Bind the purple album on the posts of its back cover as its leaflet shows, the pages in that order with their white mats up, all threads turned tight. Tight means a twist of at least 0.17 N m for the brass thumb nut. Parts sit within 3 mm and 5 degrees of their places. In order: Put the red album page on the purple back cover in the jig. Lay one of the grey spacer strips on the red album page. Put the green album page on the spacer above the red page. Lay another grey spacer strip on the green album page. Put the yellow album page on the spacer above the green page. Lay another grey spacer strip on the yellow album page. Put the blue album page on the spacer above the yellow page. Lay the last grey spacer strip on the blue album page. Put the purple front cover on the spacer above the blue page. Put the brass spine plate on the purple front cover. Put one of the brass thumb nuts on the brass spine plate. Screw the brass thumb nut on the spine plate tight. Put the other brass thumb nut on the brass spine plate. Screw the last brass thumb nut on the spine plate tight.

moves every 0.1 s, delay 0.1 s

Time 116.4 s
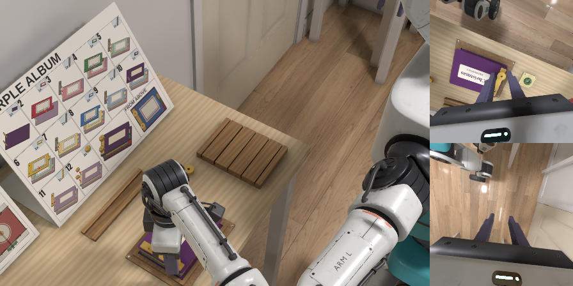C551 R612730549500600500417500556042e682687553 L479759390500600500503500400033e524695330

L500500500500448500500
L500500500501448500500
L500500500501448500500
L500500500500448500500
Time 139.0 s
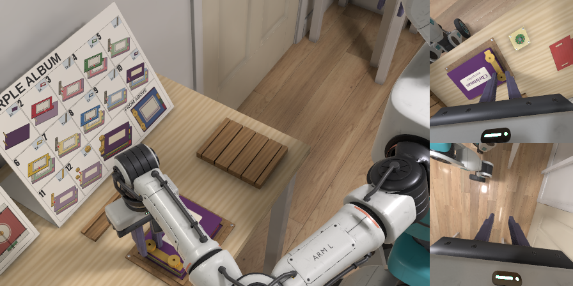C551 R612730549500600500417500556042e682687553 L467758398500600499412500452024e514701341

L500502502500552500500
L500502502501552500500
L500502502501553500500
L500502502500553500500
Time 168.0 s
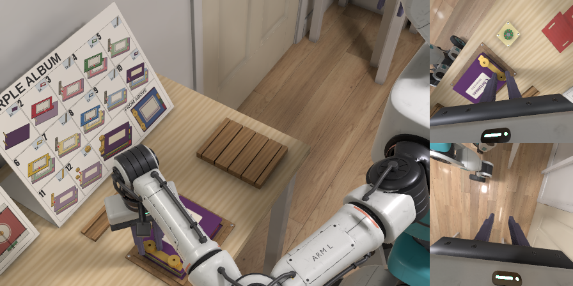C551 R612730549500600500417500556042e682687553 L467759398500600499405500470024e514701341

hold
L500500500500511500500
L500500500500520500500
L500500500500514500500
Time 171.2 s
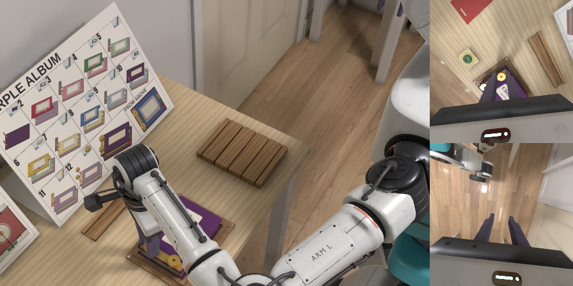C551 R612730549500600500417500556042e682687553 L467759398500600499452501588024e513702341

hold
L500500500500500500536
hold
hold
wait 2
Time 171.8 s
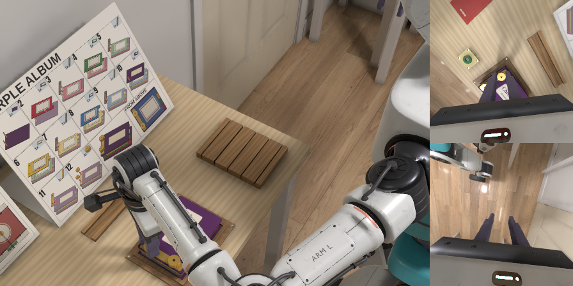C551 R612730549500600500417500556042e682687553 L467759398501600499453501588034e513702341

hold
L500498500
L500489500e499494500
L500478499
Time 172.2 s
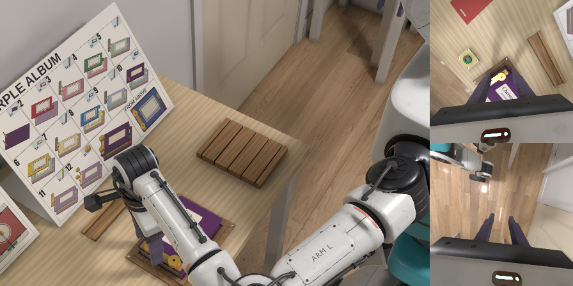C551 R612730549500600500417500556042e682687553 L467759398501600499453501588060e513702341

L500469492
L500464483
L498462472
L498464466
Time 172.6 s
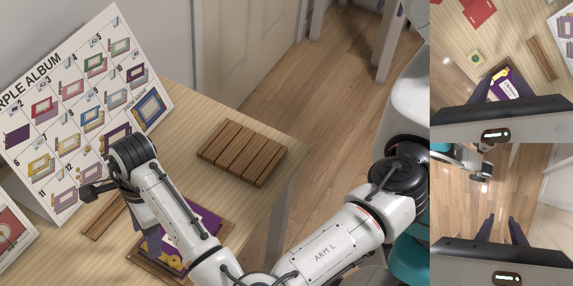C551 R612730549500600500417500556042e682687553 L467746395500600499453501588060e514698340

L499469469
L499476475
L500487486
L500496495
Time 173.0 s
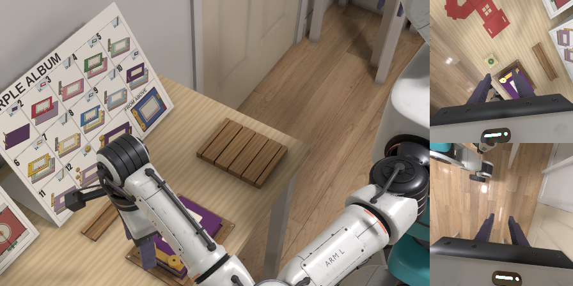C551 R612730549500600500417500556042e682687553 L466732381500600500453500588060e517695336

hold
hold
hold
hold
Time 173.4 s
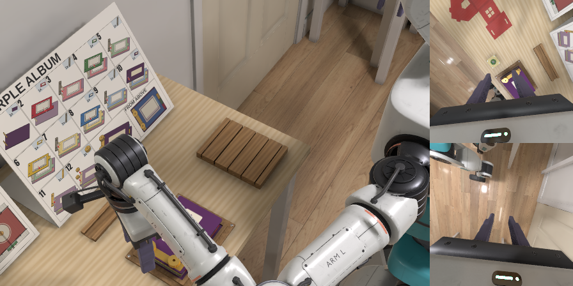C551 R612730549500600500417500556042e682687553 L466731380500600499453501588060e517695336

hold
hold
hold
hold
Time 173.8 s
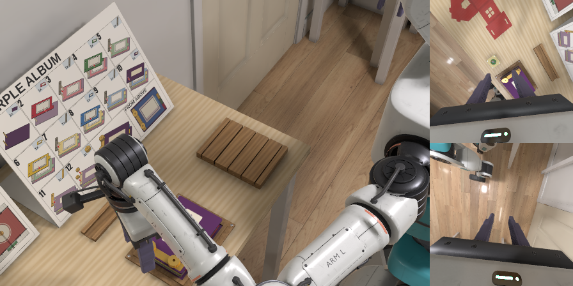C551 R612730549500600500417500556042e682687553 L466731380500600499453501588060e517695336

hold
hold
hold
hold
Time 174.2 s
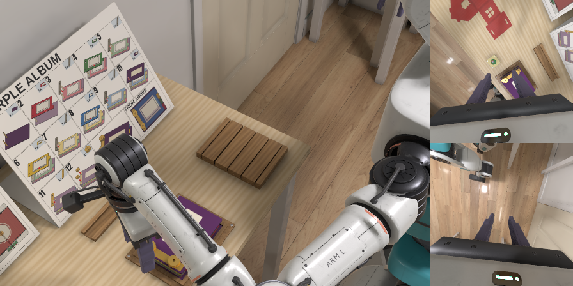C551 R612730549500600500417500556042e682687553 L466731380500600499453501588060e517695336

done
